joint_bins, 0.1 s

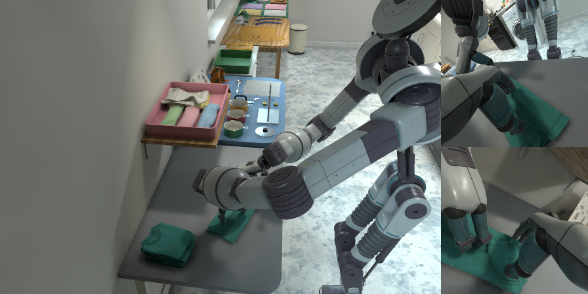R joints 36 22 -57 113 -7 -99 76, 554 -6 800, 1 -1 -100, 93 -37 2, 72, tips 21 12 153, 30 104 155, 6 104 155. L joints 86 39 -105 82 120 -65 -104, 593 147 787, -1 -1 -100, 67 74 -1, 85, tips 21 -6 153, 30 -110 155, 6 -111 154. Torso joints 538. Base. Camera 456 1285 1892, 13 -82 -56, -99 -15 -1

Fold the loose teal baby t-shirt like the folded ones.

128 128 128 127 128 129 128 154 128 128 128 128 128 128 128 128 128 127 128 128 127 128 128 128 181 128 128 128 128 128 128 128 128 128 128 128 128 128
